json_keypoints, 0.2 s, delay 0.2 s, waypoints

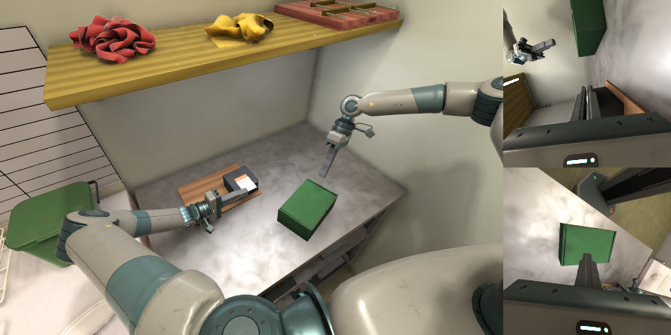R 595 -118 191, -28 32 -91, -59 69 42, 0. L 641 180 84, 41 -90 -12, -5 11 -99, 4. Base. Camera 50 233 809, 71 -10 -70, -15 -99 -1
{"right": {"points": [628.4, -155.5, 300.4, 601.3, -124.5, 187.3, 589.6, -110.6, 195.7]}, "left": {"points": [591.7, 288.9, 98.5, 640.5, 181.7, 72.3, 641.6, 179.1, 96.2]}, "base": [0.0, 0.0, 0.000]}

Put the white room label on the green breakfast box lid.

{"right": {"points": [628.3, -155.5, 300.4, 601.5, -124.9, 187.0, 589.1, -110.2, 195.9]}, "left": {"points": [591.9, 287.8, 127.9, 640.7, 180.5, 103.4, 641.7, 178.3, 123.3]}, "base": [-0.3, -0.1, 0.000]}
